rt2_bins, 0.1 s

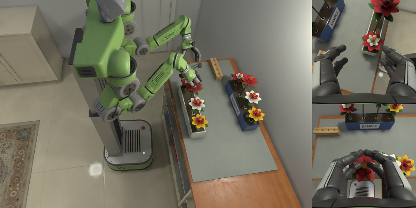R 498 -8 303, 62 5 -78, 9 -100 1, 0, tips 18 -7 145, 18 7 144, -18 14 146, -18 -13 146. L 488 182 271, 21 -59 -78, -94 -34 0, 86, tips 18 51 147, 18 -51 147, -18 -51 147, -18 51 147. Base. Camera 179 -794 1314, 5 53 -85, 100 -6 2

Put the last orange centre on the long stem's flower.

0 128 128 128 128 128 128 255 128 128 128 128 128 128 128 128 128 128 128 128 128 128 128 128 128 128 81 128 128 128 128 128 128 128 128 128 128 128 128 128 128 128
